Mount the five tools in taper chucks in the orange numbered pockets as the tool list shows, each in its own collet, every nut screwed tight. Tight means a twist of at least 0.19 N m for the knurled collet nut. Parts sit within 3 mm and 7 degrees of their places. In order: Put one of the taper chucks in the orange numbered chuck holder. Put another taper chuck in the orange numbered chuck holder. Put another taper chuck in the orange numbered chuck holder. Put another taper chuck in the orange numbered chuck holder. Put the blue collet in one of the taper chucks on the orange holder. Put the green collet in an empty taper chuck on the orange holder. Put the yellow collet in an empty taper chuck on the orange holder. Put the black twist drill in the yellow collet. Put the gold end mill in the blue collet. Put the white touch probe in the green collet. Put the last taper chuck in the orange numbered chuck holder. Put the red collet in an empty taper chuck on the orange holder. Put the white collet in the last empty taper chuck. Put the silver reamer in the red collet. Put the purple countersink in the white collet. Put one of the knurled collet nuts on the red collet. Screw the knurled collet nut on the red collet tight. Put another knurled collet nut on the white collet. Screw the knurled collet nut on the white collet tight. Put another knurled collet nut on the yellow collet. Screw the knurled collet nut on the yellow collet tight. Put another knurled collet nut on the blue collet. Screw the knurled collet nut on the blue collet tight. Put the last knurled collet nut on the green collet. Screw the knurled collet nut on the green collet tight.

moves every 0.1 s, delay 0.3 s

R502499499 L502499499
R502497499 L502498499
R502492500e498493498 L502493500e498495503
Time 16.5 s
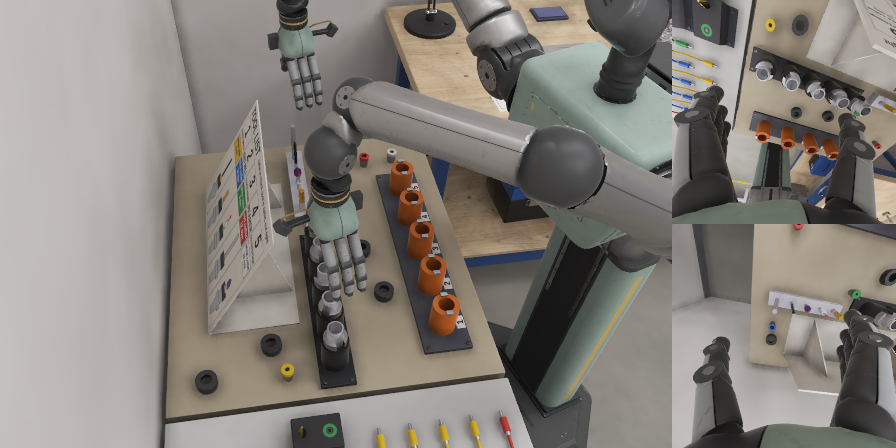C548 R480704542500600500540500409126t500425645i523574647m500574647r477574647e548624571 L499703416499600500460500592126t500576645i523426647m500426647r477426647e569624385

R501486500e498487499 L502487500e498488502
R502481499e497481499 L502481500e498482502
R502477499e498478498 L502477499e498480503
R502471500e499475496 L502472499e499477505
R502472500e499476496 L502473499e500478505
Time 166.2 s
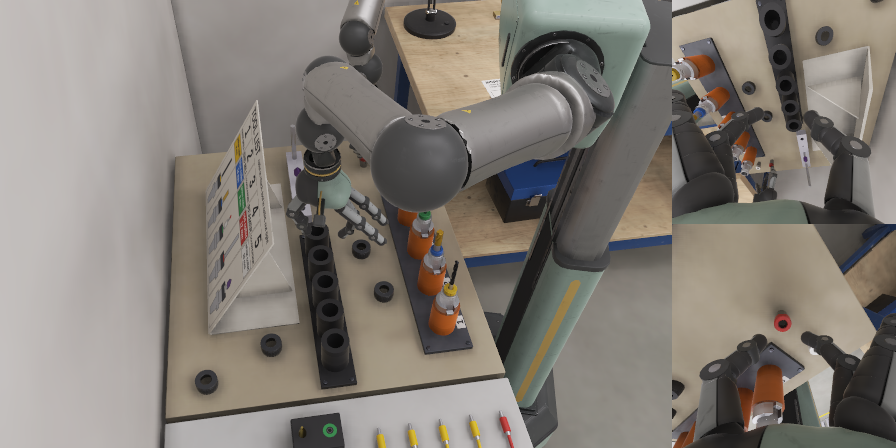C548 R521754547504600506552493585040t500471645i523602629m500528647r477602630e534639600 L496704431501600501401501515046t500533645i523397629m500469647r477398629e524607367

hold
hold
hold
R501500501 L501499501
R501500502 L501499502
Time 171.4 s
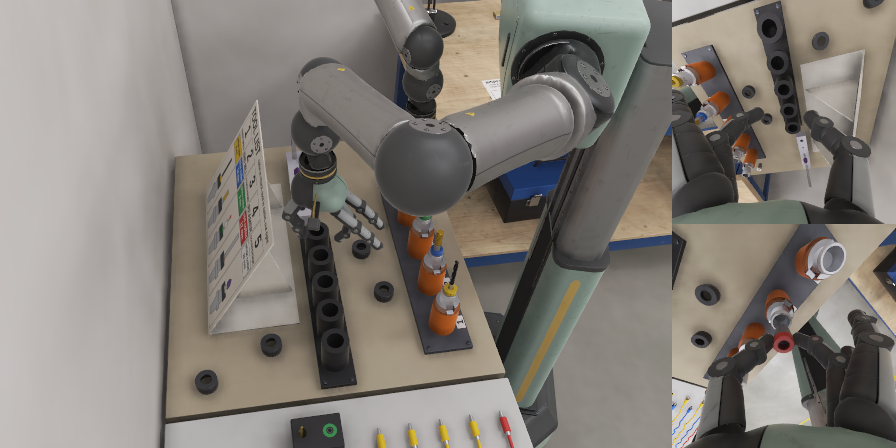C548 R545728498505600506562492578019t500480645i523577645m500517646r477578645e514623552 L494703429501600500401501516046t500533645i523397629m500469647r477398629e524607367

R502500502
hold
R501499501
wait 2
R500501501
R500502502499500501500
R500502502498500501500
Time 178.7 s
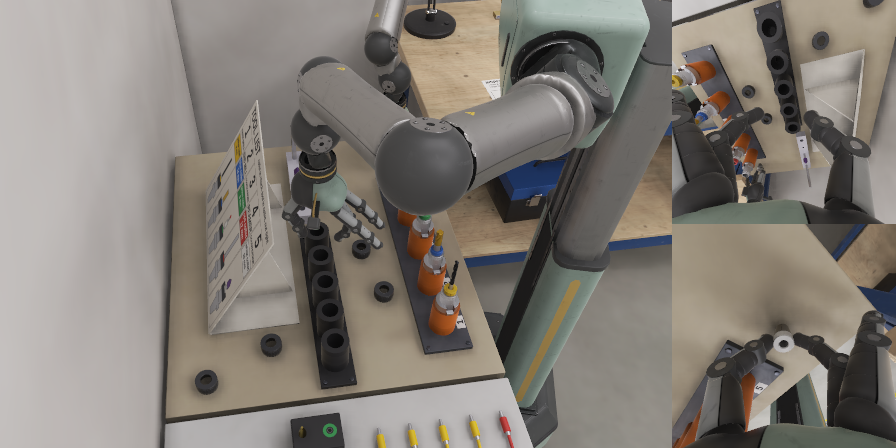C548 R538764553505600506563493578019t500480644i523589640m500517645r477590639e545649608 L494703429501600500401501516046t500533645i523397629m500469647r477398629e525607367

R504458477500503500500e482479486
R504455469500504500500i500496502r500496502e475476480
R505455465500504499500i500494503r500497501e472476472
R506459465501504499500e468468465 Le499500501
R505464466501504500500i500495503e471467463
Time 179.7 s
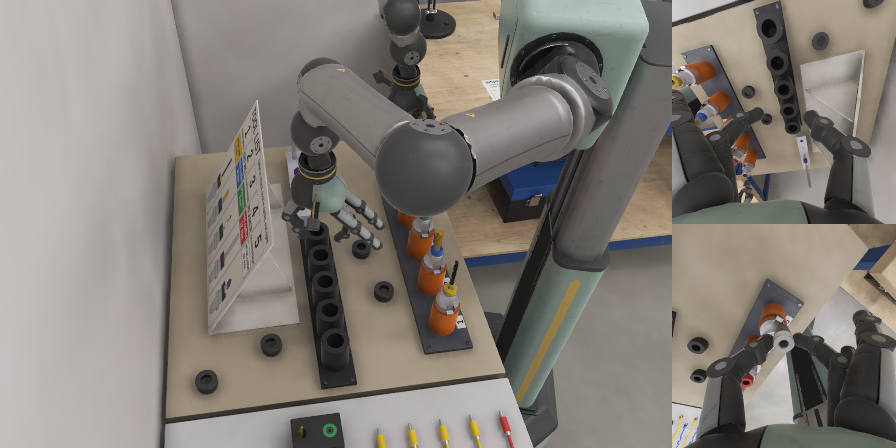C548 R541729529504600505571493570019t500480644i523581644m500517645r477578645e526627589 L494704429501600500401501516046t500533645i523397629m500469647r477398629e525607367

R501501499499500500500e500498500
Re501497501
hold
R502500501
hold
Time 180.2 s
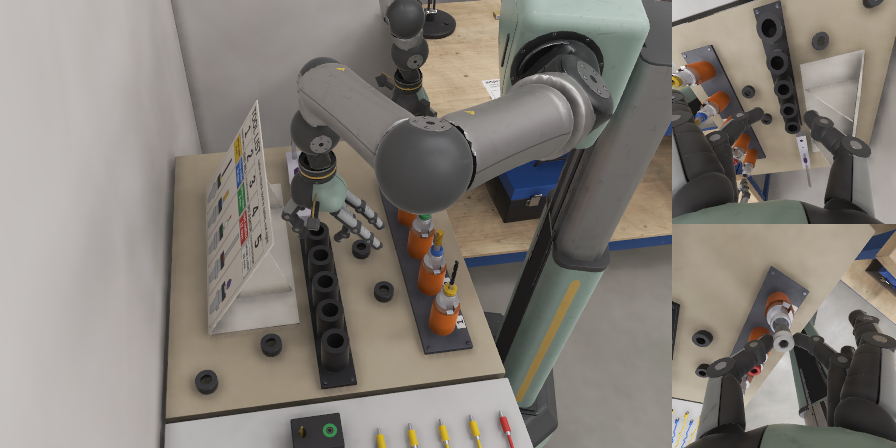C548 R541728524505600505572493569019t500480644i523578645m500517645r477578645e523623583 L494703429501600500401501516046t500533645i523397629m500469647r477398629e525606367

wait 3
R501499501
hold
hold
R502502500500500501500
R502504499500500502500
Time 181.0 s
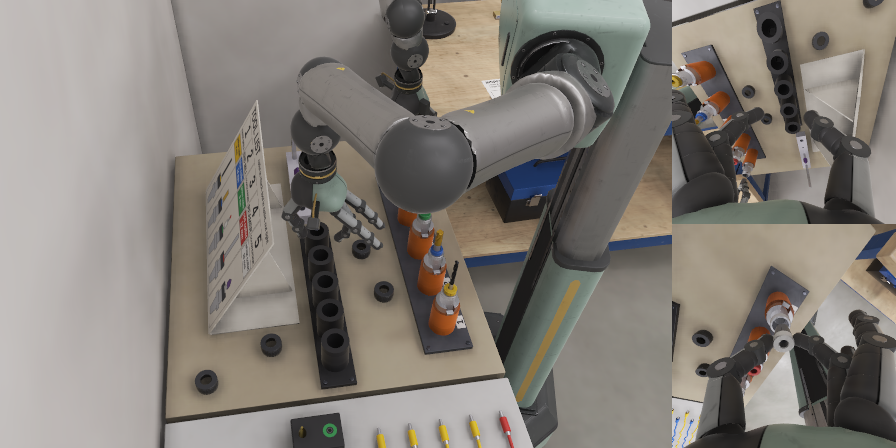C548 R541728524505600505572493569019t500480644i523578645m500517645r477578645e523623583 L494703429501600500401501516046t500533645i523397629m500469647r477398629e524606367

R502508499
R501511500
R502513501
R501513501
R501511500
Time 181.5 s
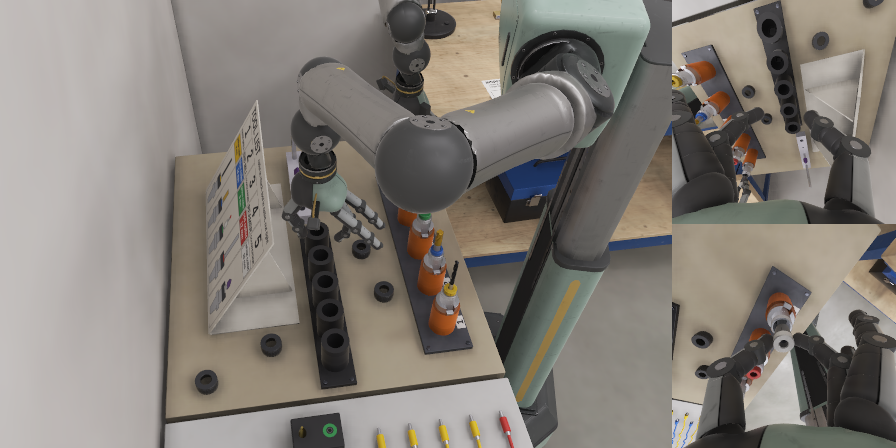C548 R542731523504600505572494569019t500480644i523578645m500517645r477578645e522625582 L494703429501600500401501516046t500533645i523397629m500469647r477398629e524606367

R501508500
hold
R502501501
hold
hold
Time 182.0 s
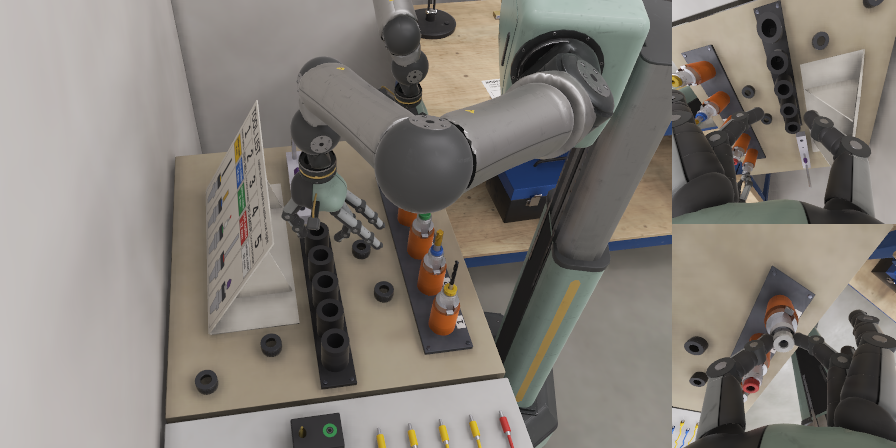C548 R541737523504600505572494569019t500480644i523578645m500517645r477578645e522631581 L494703429501600500401501516046t500533645i523397629m500469647r477398629e524606367

R501499501t500509497m500488496
Rt500503499m500496499
Rt500499500m500501500
hold
Rt500499500
R501497501t500499500m500500499
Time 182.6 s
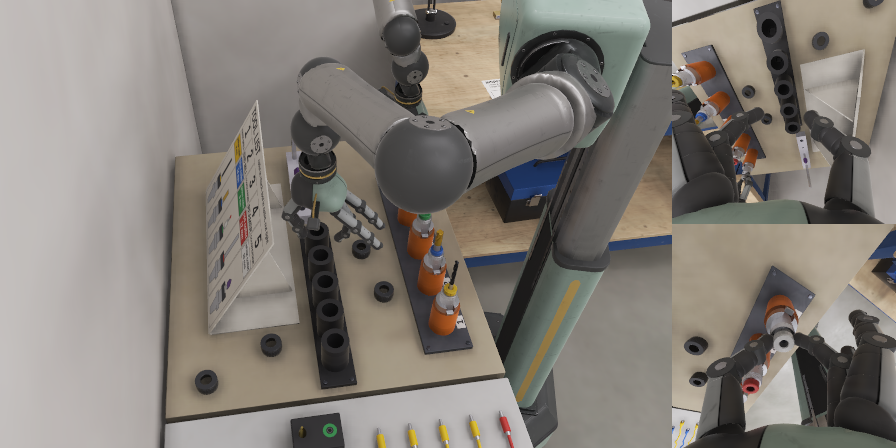C548 R541737523504600505572494569020t500480644i523578645m500518646r477578645e522631581 L494703429501600500401501516046t500533645i523397629m500469647r477398629e524606367

R500489501t500497500m500503500
R497481502t500498500i500502499m500502500r500502499
R486480506t500499500i500506497r500506497
R474483510i500513493m500501500r500515492
R461489514t500499501i500514492m500502501r500517490
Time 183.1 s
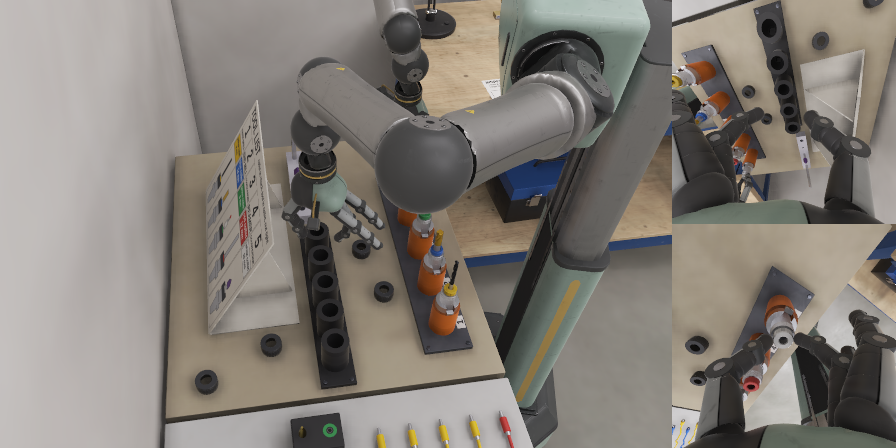C548 R541735524504600505572494569024t500478644i523578645m500519645r477578645e522629582 L494703429501600500401501516046t500533645i523397629m500469647r477398629e524606367

R452494517500500499500i500513492r500515490e510489514
R448498519i500511492r500511492e507492508
R446500519i500509493r500507494
R448502519i500507494r500505496
R448504519501500500500
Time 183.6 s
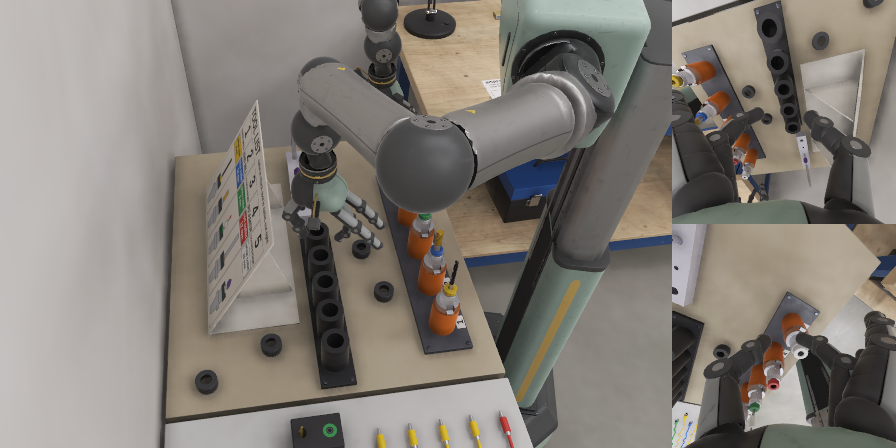C548 R525728529505600505572493569029t500476645i523592637m500522646r477595636e527621589 L494703429501600500401501516046t500533645i523397629m500469647r477398629e524606367

R448507519r500503497
R449508518r500502498
R454508516e490505484
R463507514500500500500r500502498e490505483
R474506510e492506486
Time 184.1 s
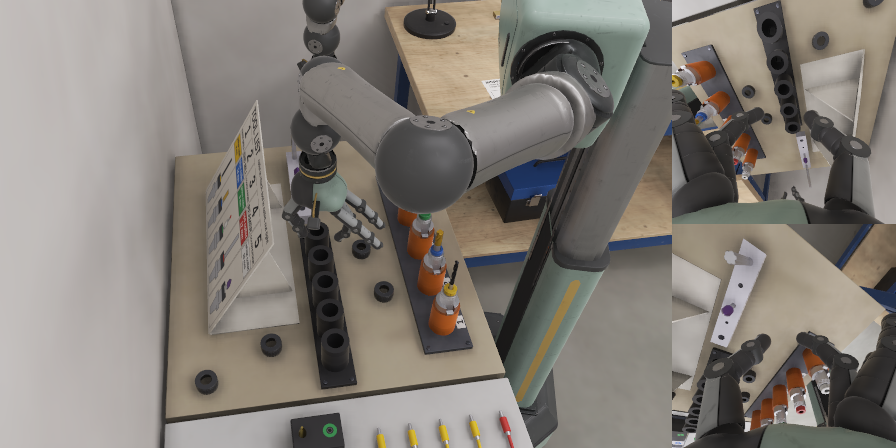C548 R495730540506600506572492569029t500475645i523602629m500522646r477602630e526621589 L494703429501600500401501516046t500533645i523397629m500469647r477398629e525606367

R485504506e495505491
R493501503
R499499501
hold
hold
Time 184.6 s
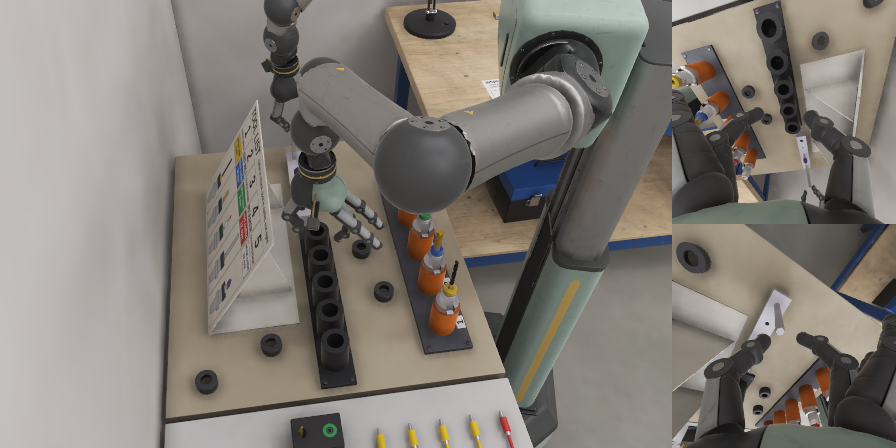C548 R476733547507600506572491569029t500475645i523602629m500522646r477601631e522624581 L494704429501600500401501516046t500533645i523397629m500469647r477398629e525606367

hold
R501508501
R501519502t500502500m500499500r500502498
R502527502t500501500
R502532502t500505499i500499501m500494499r500501499
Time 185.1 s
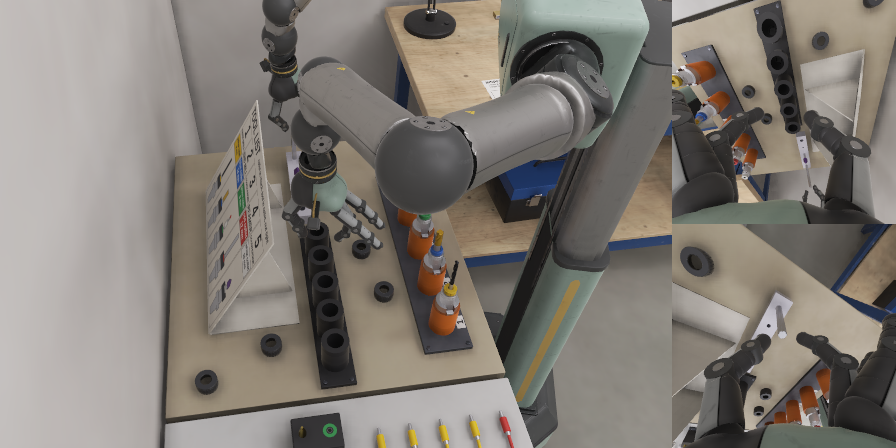C548 R475733547506600506572491569029t500475645i523602629m500522646r477601631e522624581 L494703429501600500401501516046t500533645i523397629m500469647r477398629e525606367

R501533501t500502500i500501500m500499500r500502498
R502530500t500505500m500497500
R502522500t500505500m500496501
R502514501t500505500r500503497
R501507501t500505500m500495500
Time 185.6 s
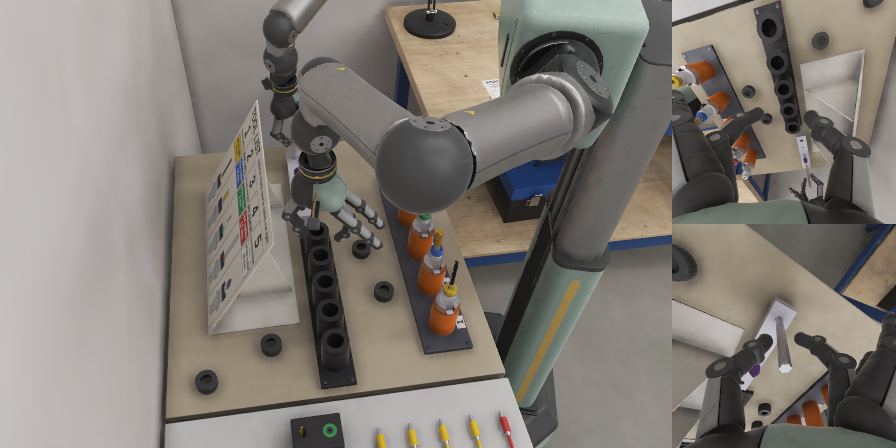C548 R475748547507600506572491569023t500478645i523602629m500519646r477600632e520634578 L494703429501600500401501516046t500533645i523397629m500469647r477398629e525606367

Rt500505500m500494500
Rt500505500m500494500
Rt500505500m500495500
Rt500501499m500498499
Rt500506498i500498502m500491496r500502498
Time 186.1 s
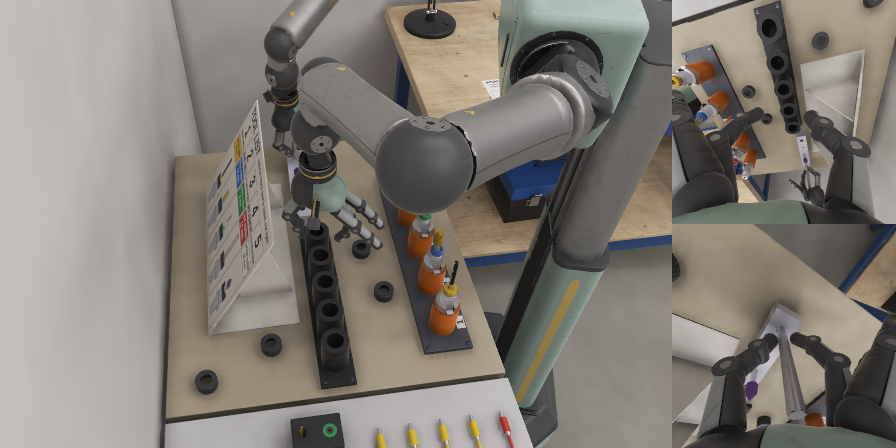C548 R475756547506600506572491569011t500485645i523603629m500513647r477599632e520639577 L494703429501600500401501516046t500533645i523397629m500469647r477398629e525606367

Rt500510495i500495504m500484492r500499501
Rt500513494i500493506m500480490r500496503
Ri500494505m500481491r500494504
Ri500494505r500494505
Rt500512495i500494505r500493504
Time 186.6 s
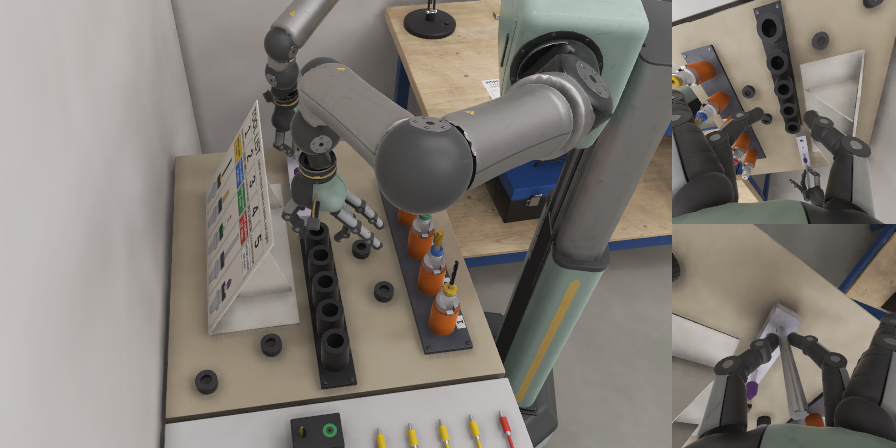C548 R475756547506600506572491569007t500487645i523599632m500511646r477597634e520639577 L494703429501600500401501516046t500533645i523397629m500469647r477398629e525606367

Ri500493505r500493504
Rr500493504
R501498500r500493504
Ri500497502r500493504
hold
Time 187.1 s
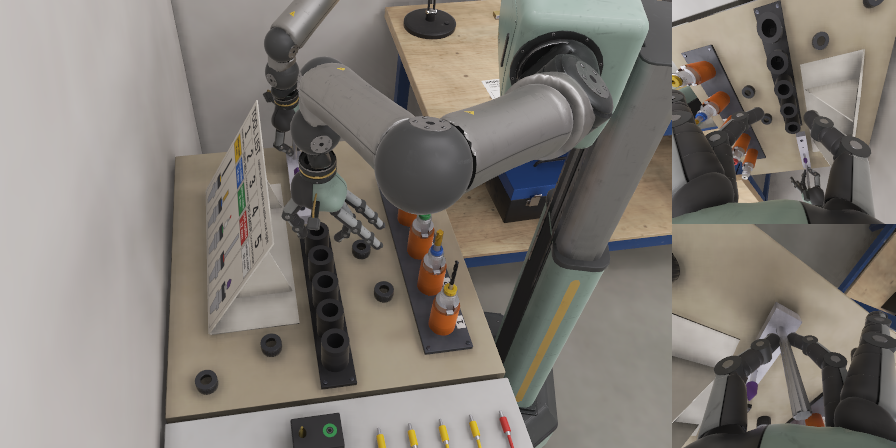C548 R475756547506600506572491569006t500487644i523591639m500511646r477587640e520639577 L494703429501600500401501516046t500533645i523397629m500469647r477398629e525606367

hold
R502488500
R503476500r500498501
R507468496
R516466491
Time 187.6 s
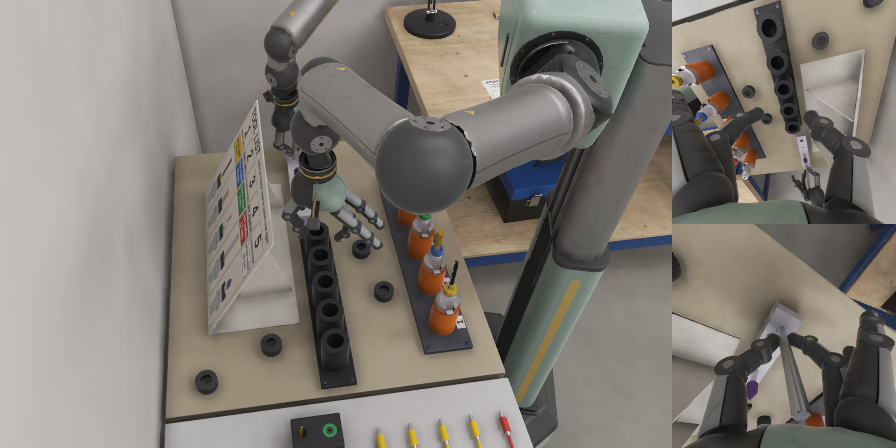C548 R475755547506600506572491569006t500487644i523587641m500511646r477580644e520639577 L494703429501600500401501516046t500533645i523397629m500469647r477398629e525606367

R528472483e504480508
R538479476
R544482470
R547481469
R547481469
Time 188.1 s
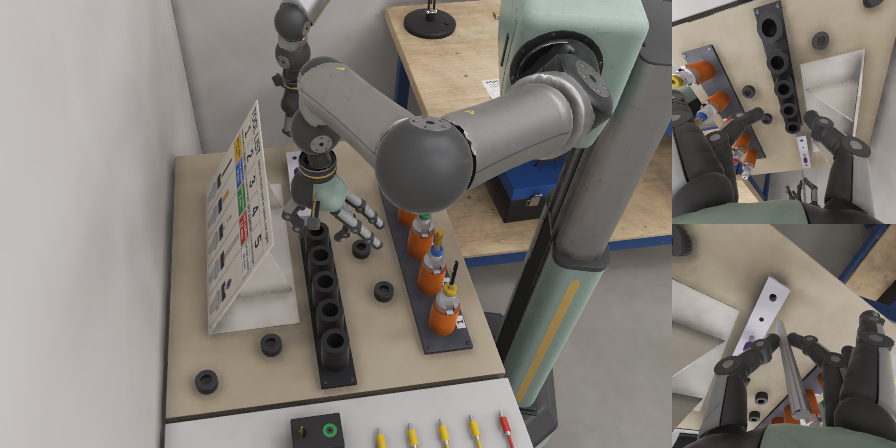C548 R484740541506600506572492569006t500487644i523587641m500511646r477579645e522628582 L494703429501600500401501516046t500533645i523397629m500469647r477398629e525606367

R549482468
R548482468e494493486
R548481468e493492483
R548481468e491491477
R548482469e491482467
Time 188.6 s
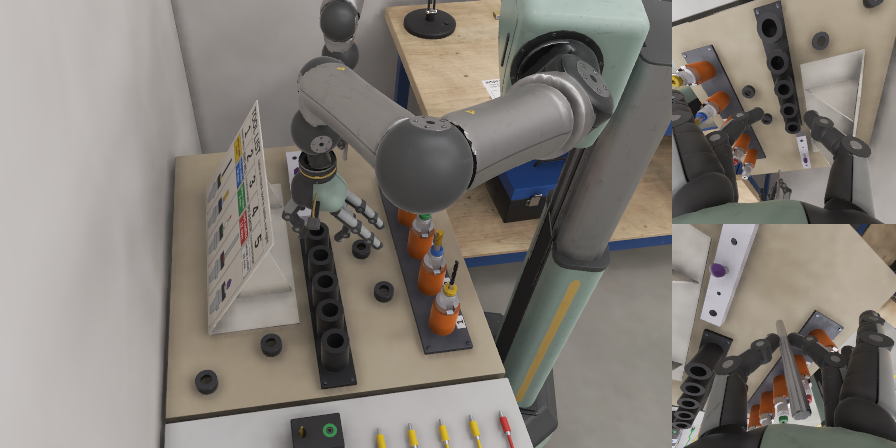C548 R510731524506600506572492569006t500487644i523587641m500511646r477579645e522624582 L494703429501600500401501516046t500533645i523397629m500469647r477398629e525606367

R545482471e492480464
R542485474e493489468
R535488478
R527493484
R518501490
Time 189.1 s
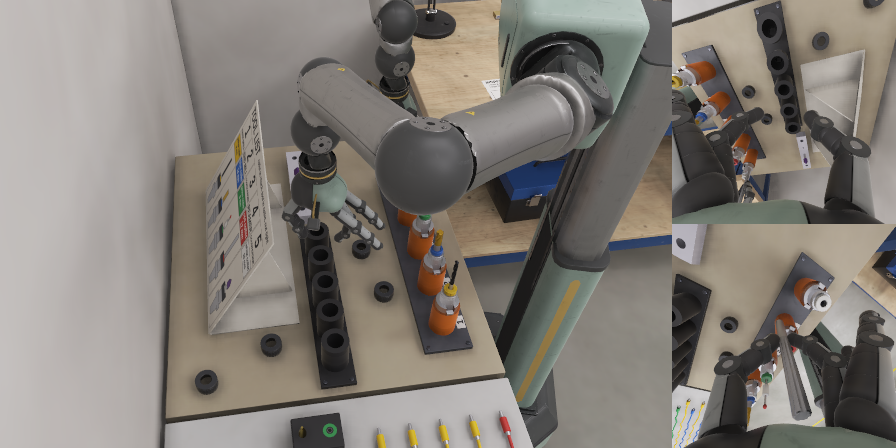C548 R535721506505600506572492569006t500487644i523587641m500511646r477579645e518616567 L494703429501600500401501516046t500533645i523397629m500469647r477398629e525607367

R510508495
R505506498
R502501500
hold
hold
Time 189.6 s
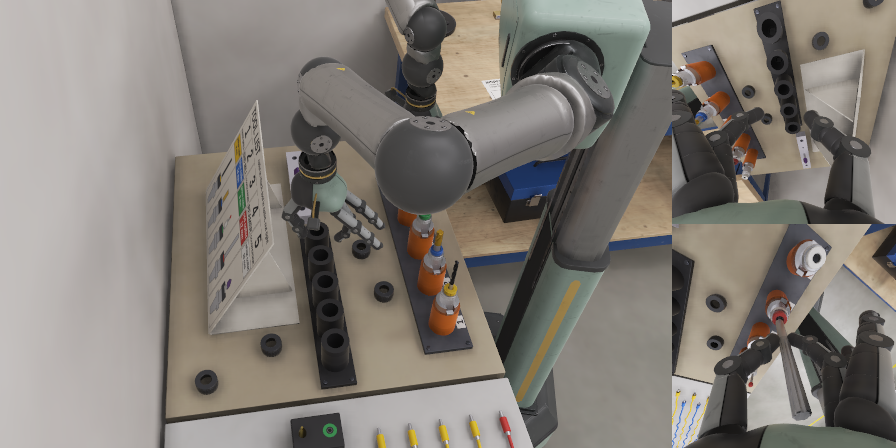C548 R545721499506600506572492569006t500487644i523587641m500511646r477579645e515617555 L494703429501600500401501516046t500533645i523397629m500469647r477398629e524606367

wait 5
R501500501
hold
hold
hold
R501500501
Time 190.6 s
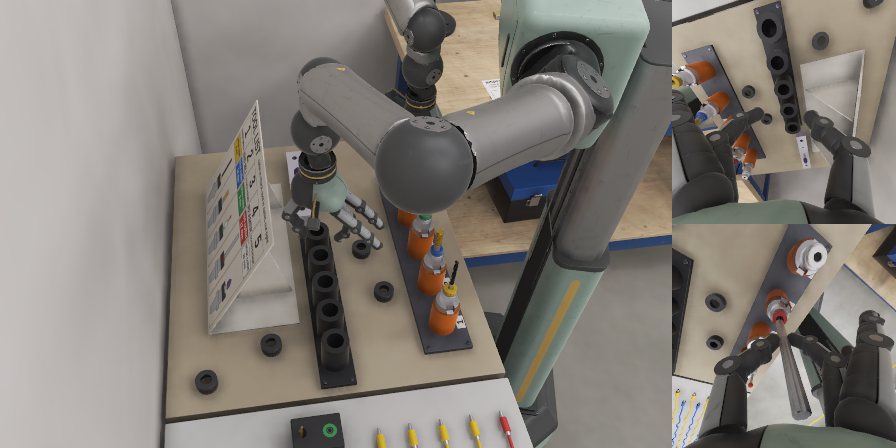C548 R545721499506600506572492569006t500487644i523587641m500511646r477579645e515617555 L494703429501600500401501516046t500533645i523397629m500469647r477398629e525606367

R501501501501501499500
R501501501
R501501500501500499500
R501502501502499498500
R501502501
R501502501501500499500
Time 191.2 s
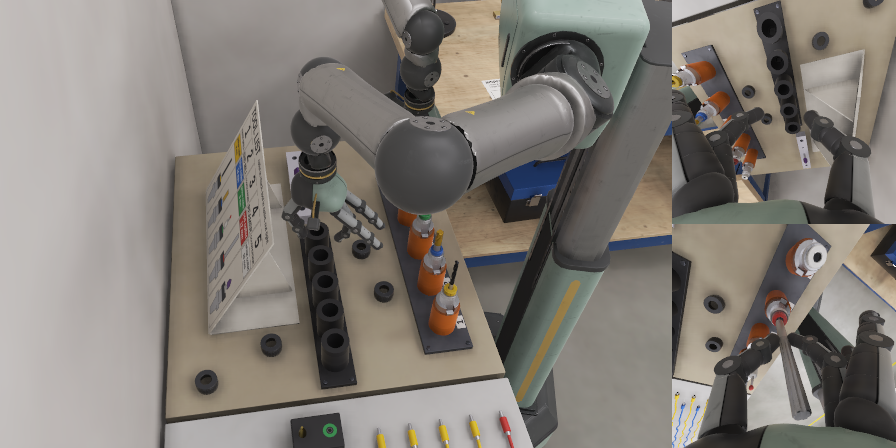C548 R545722499507600507573490568006t500487644i523587641m500511646r477579645e515618554 L494703429501600500401501516046t500533645i523397629m500469647r477398629e525606367

R501502501
R501503501
R501503501
R501503501
R501503500
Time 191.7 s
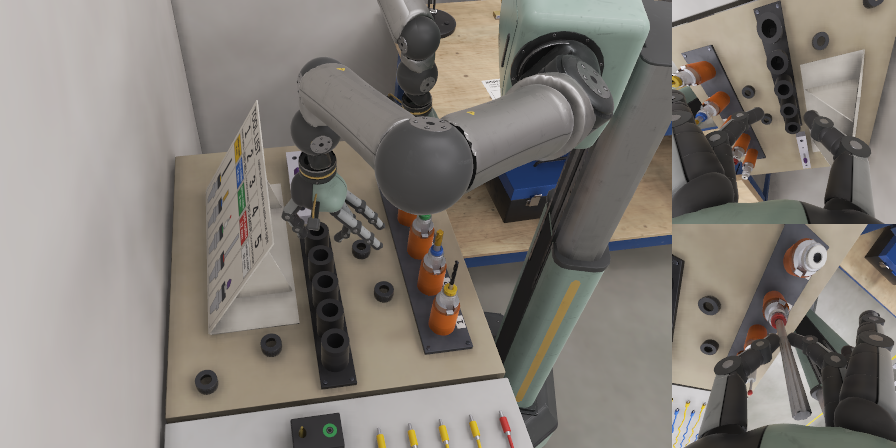C548 R545723499510599509572487568006t500487644i523587641m500511646r477579645e514619553 L494703429501600500401501516046t500533645i523397629m500469647r477398629e525606367

R502504500
R502504501
R501504501
R501504501
R502505501
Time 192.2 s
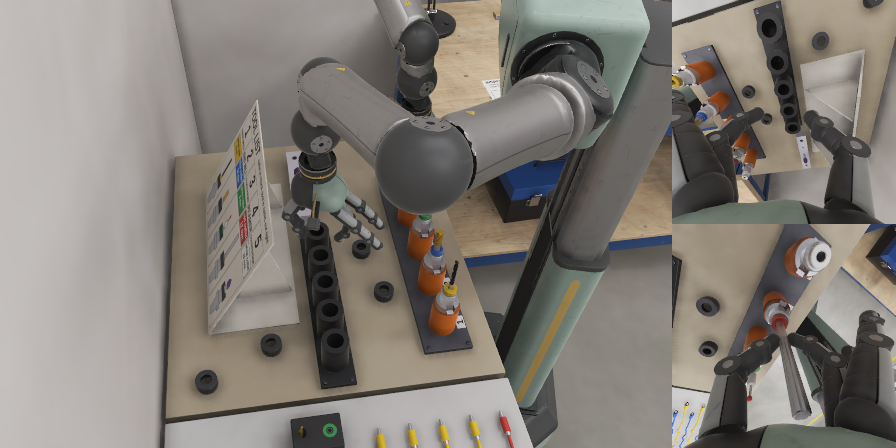C548 R545726499510599509572487568006t500487644i523587641m500511646r477579645e514621552 L494703429501600500401501516046t500533645i523397629m500469647r477398629e525606367

R502505501
R501504501
R501504501
R502504501
R502504500
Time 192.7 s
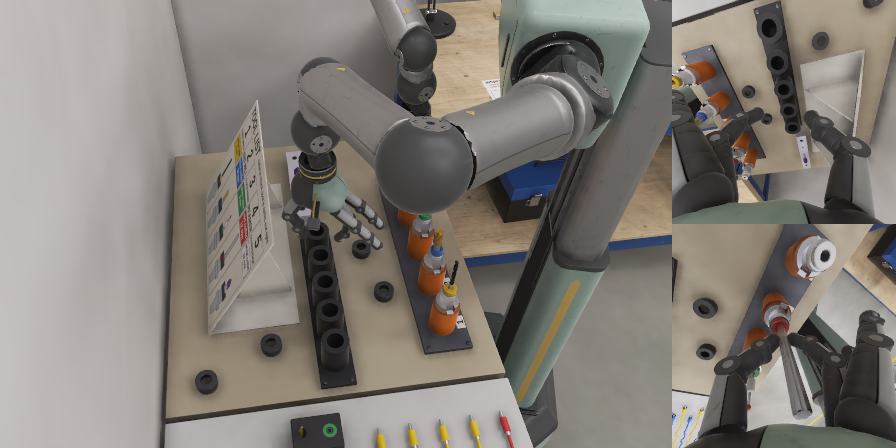C548 R545729499509599509572487568006t500487644i523587641m500511646r477579645e514624552 L494703429501600500401501516046t500533645i523397629m500469647r477398629e525606367

R501504500
R501504501
R501503501
hold
hold
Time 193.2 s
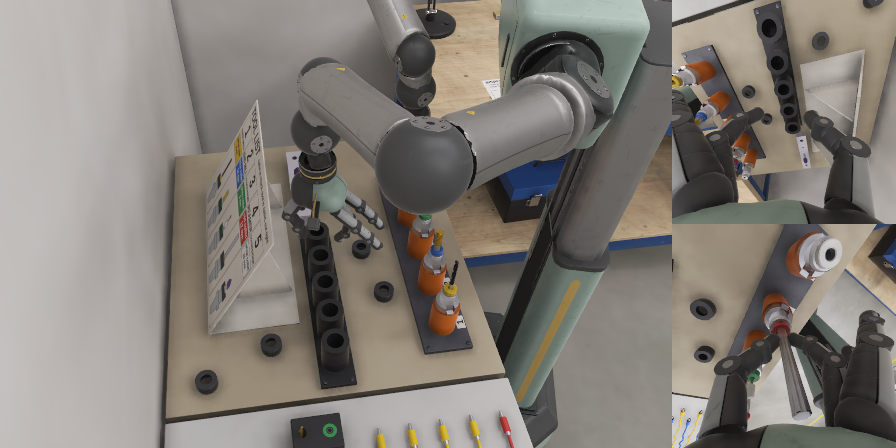C548 R545732499509599509572487568006t500487644i523587641m500511646r477579645e514626551 L494703429501600500401501516046t500533645i523397629m500469647r477398629e525606367

hold
Rt500506497m500490496
Rt500501500m500499500
Rt500499500m500501500
hold
Rt500499499m500500499
R501497501m500501499
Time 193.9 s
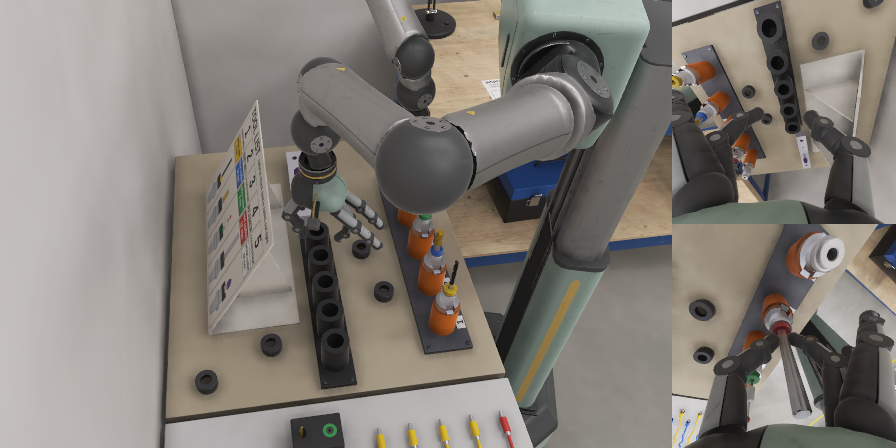C548 R545732499509599509572487568009t500486645i523587641m500512647r477579645e513626551 L494703429501600500401501516046t500533645i523397629m500469647r477398629e525606367

R501487501t500495500i500501499m500505500r500502499
R501476501t500490500i500508494m500510500r500512493
R501466501i500509494r500517490
R501459502t500494500i500511492r500518488e507467507
R498459503i500509493r500513491e509462510
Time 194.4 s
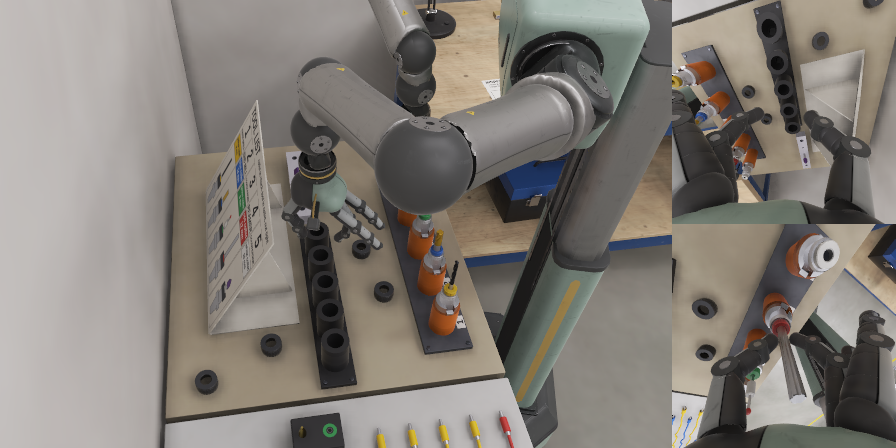C548 R544728499509599509572487568015t500483644i523587641m500515646r477579645e514625552 L494704429501600500401501516046t500533645i523397629m500469647r477398629e525606367

R493466505500501500500i500506494r500508493e512460511
R481487509i500504496r500505496e509477513
R469508513500502500500e504498516
R459521517499503500500i500504496
R454527519499503501500i500504496
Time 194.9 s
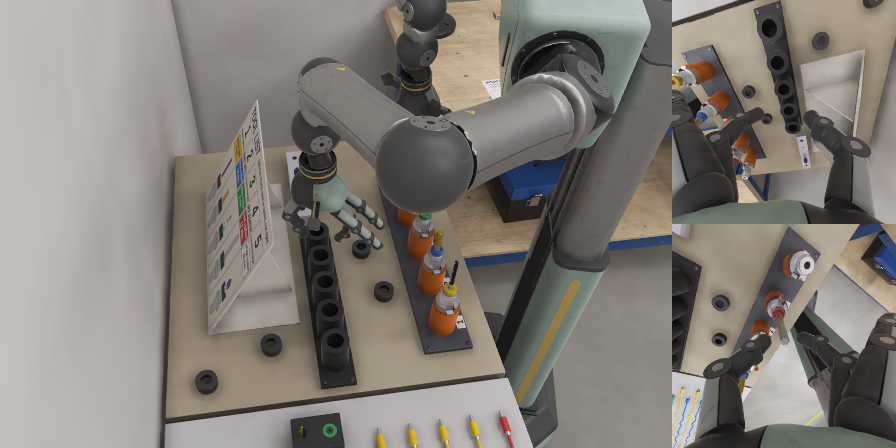C548 R542709500509599509572488568030t500476645i523600632m500523646r477600631e518606556 L494703429501600500401501516046t500533645i523397629m500469647r477398629e524606367

R451529520499503501500
R451530520499503502500e498525514
R452530520
R452529520500502502500i500504496
R451529520499503502500
